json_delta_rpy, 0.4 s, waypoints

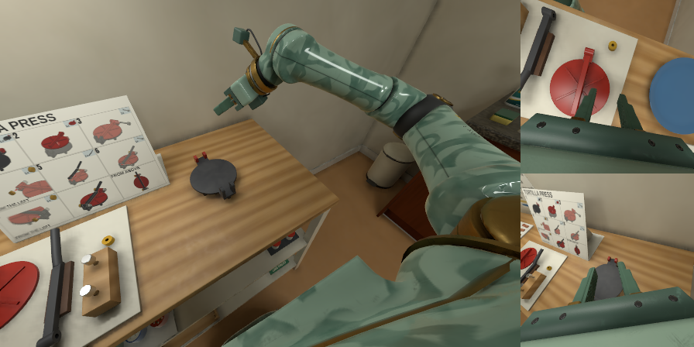R 571 -166 278, 62 48 -63, 61 -79 0, 38. L 470 535 125, -41 -6 -91, -16 99 0, 38. Base. Head -28 48. Camera 138 -39 506, 59 -32 -74, -47 -88 0

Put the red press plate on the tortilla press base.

{"right": {"position": {"x": -0.9, "y": 1.6, "z": 0.4}, "rotation": {"roll": -0.1, "pitch": 0.0, "yaw": 0.0}}, "left": {"position": {"x": 0.5, "y": 1.9, "z": -0.2}, "rotation": {"roll": -0.1, "pitch": 0.0, "yaw": 0.0}}, "base": {"forward": -0.8, "left": -34.3, "turn_left": -1.4}}
